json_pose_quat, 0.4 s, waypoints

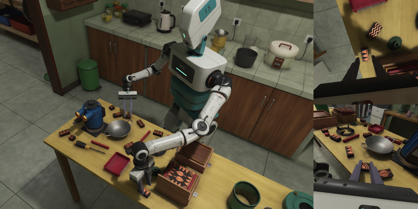R 429 -156 28, 36 73 -58, 89 -45 0, 29. L 606 373 58, -6 15 -99, -93 -38 0, 47. Base. Camera 912 826 1056, -45 -62 -65, -84 54 7
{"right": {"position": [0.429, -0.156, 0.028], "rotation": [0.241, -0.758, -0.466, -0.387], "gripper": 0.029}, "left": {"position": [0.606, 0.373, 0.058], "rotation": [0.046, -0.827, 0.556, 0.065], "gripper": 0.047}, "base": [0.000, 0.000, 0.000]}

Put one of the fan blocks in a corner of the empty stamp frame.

{"right": {"position": [0.428, -0.155, 0.041], "rotation": [0.241, -0.757, -0.468, -0.387], "gripper": 0.000}}
